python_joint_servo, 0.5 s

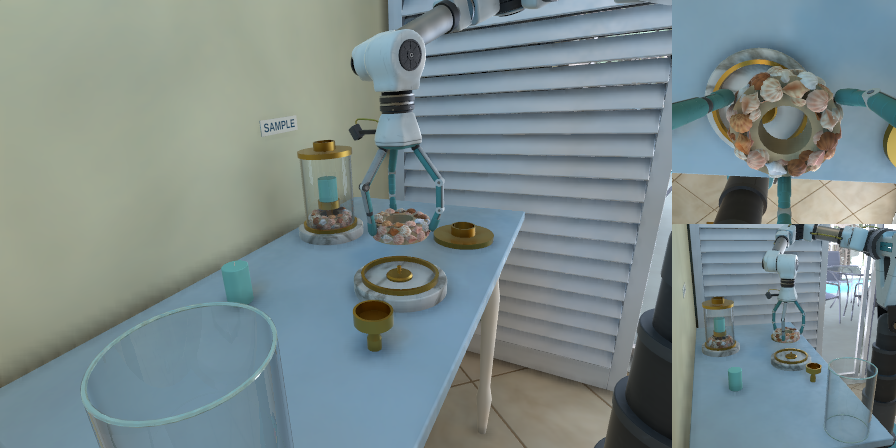R joints 103 28 -116 105 -85 68 0, 440 -37 122, 0 -1 -100, -28 -96 0, 112, tips 0 -62 200, 54 32 200, -54 31 200. Torso joints 397. Base. Camera 57 547 370, 65 -69 -33, -74 -66 -7
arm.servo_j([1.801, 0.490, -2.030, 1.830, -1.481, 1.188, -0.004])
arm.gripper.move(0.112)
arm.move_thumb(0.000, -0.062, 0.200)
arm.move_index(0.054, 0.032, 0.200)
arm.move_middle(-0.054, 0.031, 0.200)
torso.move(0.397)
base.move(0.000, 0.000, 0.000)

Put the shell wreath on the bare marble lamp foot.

arm.servo_j([1.742, 0.409, -2.029, 1.827, -1.534, 1.152, -0.114])
arm.gripper.move(0.097)
arm.move_thumb(0.000, -0.046, 0.199)
arm.move_index(0.033, 0.017, 0.199)
arm.move_middle(-0.033, 0.019, 0.199)
